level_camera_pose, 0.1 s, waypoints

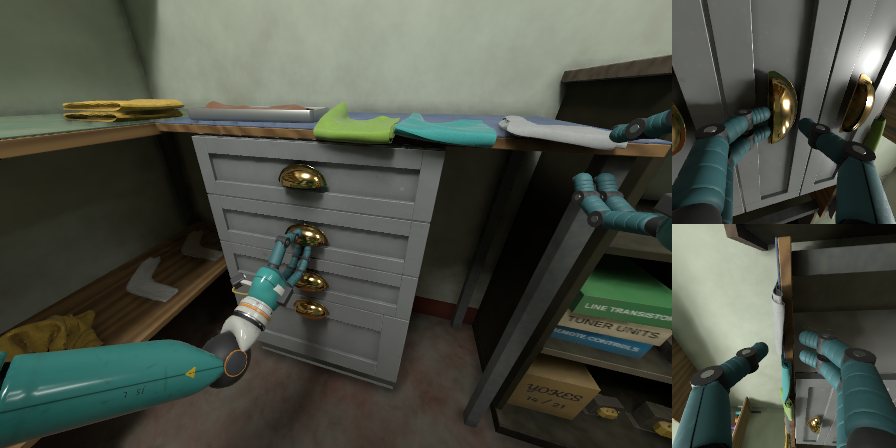R 297 63 258, 12 -7 99, 1 100 7, 34, tips 0 -26 145, 12 25 146, -12 25 146. L -77 275 421, 37 -29 88, -11 -96 -27, 31, tips 0 25 145, 12 -23 147, -12 -23 147. Base. Head 17 29. Camera 875, 0 48 88, 100 0 0
R574516315512493599501600507034t500500500i500500500m500500500 L481569355537471588489404473031t500500500i500500500m500500500 B500500500 E500500

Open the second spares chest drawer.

R574516314511493599502600507034t500501500 L481567357537471588489404473031t500501500 B499501500 E500497
